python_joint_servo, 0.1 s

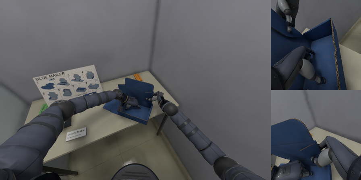R joints 18 26 -37 101 7 -40 95, 595 -71 143, 37 73 -57, 90 -45 0, 7, tips 14 26 124, 22 47 125, 5 49 125, -13 51 122, -29 89 109. L joints 59 23 -90 64 101 -38 -56, 564 43 15, 4 -1 -100, -18 98 -2, 66, tips 17 10 122, 16 -99 125, 6 -44 74, -10 -40 66, -21 -39 60. Torso joints 772. Base. Camera 128 4 704, 69 4 -73, 5 -100 0
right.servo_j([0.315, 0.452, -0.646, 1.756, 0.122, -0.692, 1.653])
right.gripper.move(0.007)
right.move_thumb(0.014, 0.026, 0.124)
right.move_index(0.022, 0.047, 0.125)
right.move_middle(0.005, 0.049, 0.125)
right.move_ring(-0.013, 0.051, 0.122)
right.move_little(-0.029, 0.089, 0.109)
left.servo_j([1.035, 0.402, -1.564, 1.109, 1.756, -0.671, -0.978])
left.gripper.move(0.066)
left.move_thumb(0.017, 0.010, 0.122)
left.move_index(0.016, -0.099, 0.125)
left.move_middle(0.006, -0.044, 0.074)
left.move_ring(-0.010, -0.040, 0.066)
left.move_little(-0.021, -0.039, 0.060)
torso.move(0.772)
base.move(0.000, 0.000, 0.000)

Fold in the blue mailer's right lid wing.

right.servo_j([0.303, 0.464, -0.640, 1.774, 0.125, -0.700, 1.655])
right.gripper.move(0.013)
right.move_thumb(0.015, 0.022, 0.124)
right.move_index(0.022, 0.055, 0.125)
right.move_middle(0.005, 0.056, 0.125)
right.move_ring(-0.014, 0.058, 0.122)
right.move_little(-0.029, 0.094, 0.107)
left.servo_j([1.027, 0.395, -1.571, 1.092, 1.752, -0.670, -0.979])
left.gripper.move(0.051)
left.move_thumb(0.019, 0.008, 0.123)
left.move_index(0.016, -0.091, 0.127)
left.move_middle(0.006, -0.043, 0.075)
left.move_little(-0.021, -0.040, 0.060)
